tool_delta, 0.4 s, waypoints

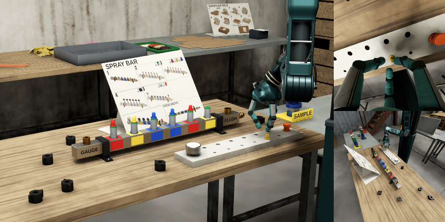R 346 574 1776, -1 100 0, 97 1 -23, 23, tips 0 -20 153, 17 10 152, -17 10 152. Base. Camera 647, 0 28 96, 100 0 0

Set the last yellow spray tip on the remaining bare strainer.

R500510504499500500500i500500500m500500500 B500500500
